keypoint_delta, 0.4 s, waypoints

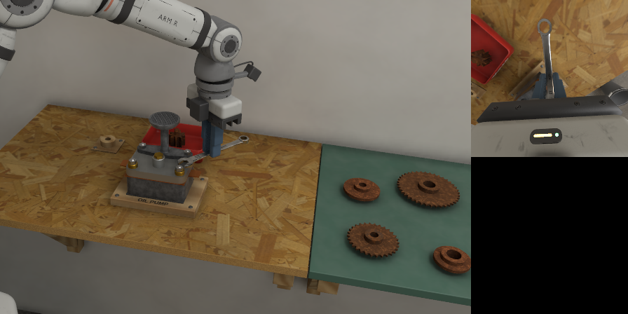R -13 582 955, -1 100 -1, 65 0 -76, 13. Camera 685, 3 53 85, 100 -6 0

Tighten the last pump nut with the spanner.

R494501493511501489494500509
